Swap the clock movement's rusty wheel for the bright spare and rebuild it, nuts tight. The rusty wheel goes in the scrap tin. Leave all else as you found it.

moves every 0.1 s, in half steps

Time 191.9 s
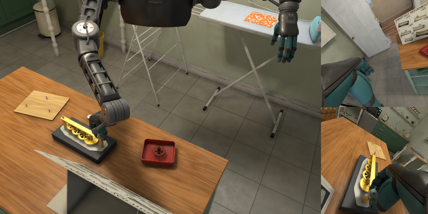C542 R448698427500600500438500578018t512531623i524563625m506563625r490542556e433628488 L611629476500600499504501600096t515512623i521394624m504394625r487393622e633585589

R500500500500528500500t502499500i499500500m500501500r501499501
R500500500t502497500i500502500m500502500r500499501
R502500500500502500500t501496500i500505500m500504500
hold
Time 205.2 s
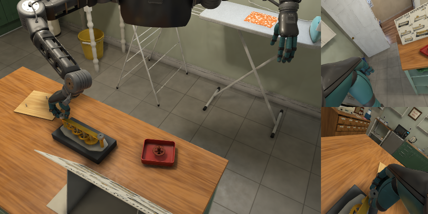C542 R405697453500600500411500546018t514531624i524563625m506564625r490543556e378618511 L611629476500600499504501600096t515512623i521394624m504394625r487393622e633585589

R500502500502624500500e543496459
R500502500500624500500e529494473
R500502502500624500500
R500502502500622498500
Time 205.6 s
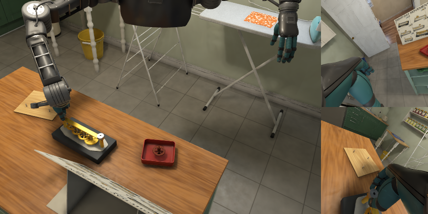C542 R405697453500600500480500598018t514531624i524563625m506564625r490543556e384619505 L611629476500600499504501600096t515512623i521394624m504394625r487393622e633585589

R500502502500622498500
R500502502500624500500
R500502502500622500500e457506541
R500502502500606498500
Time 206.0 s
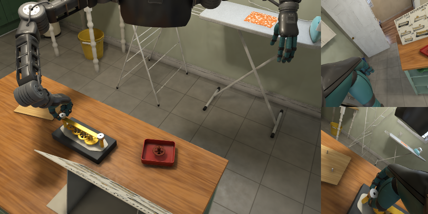C542 R405697453500600501561500579018t514531624i524563625m506564624r490543556e378622511 L611629476499600499504501600096t515512623i521394624m504394625r487393622e633585589

R500502502500584498500t502513496i499494498m500495498
R502502502500550500500t501504499i500498499m500498499
R502502500500522500500t500499500i500501500m500501500
Rt501497500i500504500m500503500
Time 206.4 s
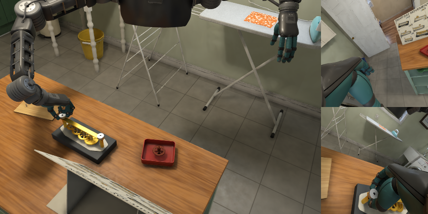C542 R405697453500600501583500556021t514529624i524564625m506565625r490543556e373622518 L611629476500600499504501600096t515512623i521394624m504394625r487393622e633585589

Rt501497500i500505500m500504500
hold
Ri500501500
R498500500500494500500t500498500i500501500r500498504
